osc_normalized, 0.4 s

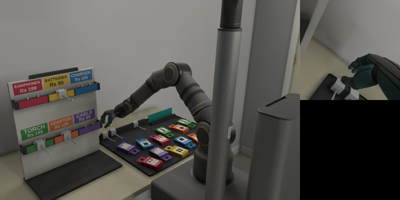R 677 32 91, 27 19 -94, 96 -5 26, 27, tips 18 36 103, 17 76 105, 3 76 105. Base. Camera -415 714 682, 70 -63 -34, -67 -75 0

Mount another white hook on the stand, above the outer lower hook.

[0.016, -0.006, -0.100, 0.005, -0.012, 0.005, 0.32, 0.000, 0.000, 0.000, 0.000, 0.000, 0.000, 0.000, 0.000, 0.000, 0.000, 0.000, 0.000]
